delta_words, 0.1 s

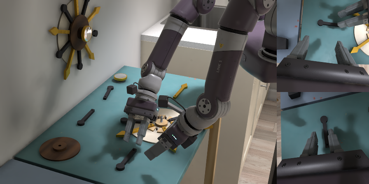R -9 670 1018, -28 73 -63, -91 1 41, 30. L 59 622 911, -56 76 32, 49 -1 87, 70. Base. Camera 1550, 1 45 89, 100 -1 0

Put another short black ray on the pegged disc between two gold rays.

R left 11 down 28 near 13 cw 1 close 6 L left 1 B500500500
